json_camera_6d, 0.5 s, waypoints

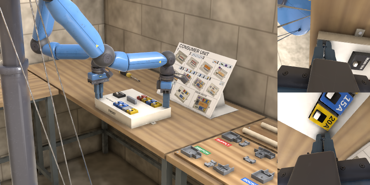R 130 56 2095, 0 94 35, 16 -35 92, 8. L -199 15 2204, 0 93 36, 84 -19 52, 8. Base. Camera 850, 0 -94 -35
{"right": {"position": [0.130, 0.056, 2.095], "rotation": [-0.988, -0.058, 0.146, 0.157, -0.349, 0.924], "gripper": 0.008}, "left": {"position": [-0.199, 0.015, 2.204], "rotation": [-0.550, -0.301, 0.779, 0.835, -0.193, 0.515], "gripper": 0.008}, "base": [0.000, 0.000, 0.000]}

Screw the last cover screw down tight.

{"right": {"position": [0.130, 0.056, 2.095], "rotation": [-0.253, -0.340, 0.905, 0.967, -0.089, 0.237], "gripper": 0.000}, "left": {"position": [-0.199, 0.015, 2.203], "rotation": [0.544, -0.298, 0.784, 0.839, 0.190, -0.510], "gripper": 0.000}, "base": [0.000, 0.000, 0.000]}
